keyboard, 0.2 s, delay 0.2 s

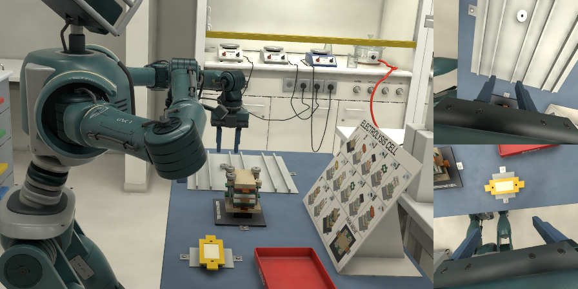R -61 402 1147, -1 100 0, 16 0 -99, 110. L 59 497 1618, -1 100 0, 100 1 7, 42. Base. Camera 619, 2 29 96, 100 -5 0

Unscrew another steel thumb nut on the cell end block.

L> d1 r11 s40 e24
